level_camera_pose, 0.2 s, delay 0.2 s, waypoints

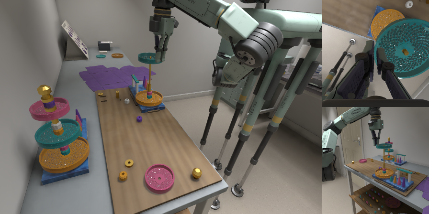R 5 184 680, -1 100 0, -68 -1 74, 4. Base. Camera 450, 4 53 85, 100 -7 0
R501546420499600500432499574004 B500500500

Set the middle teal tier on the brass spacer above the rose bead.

R501549420500600500433500574000
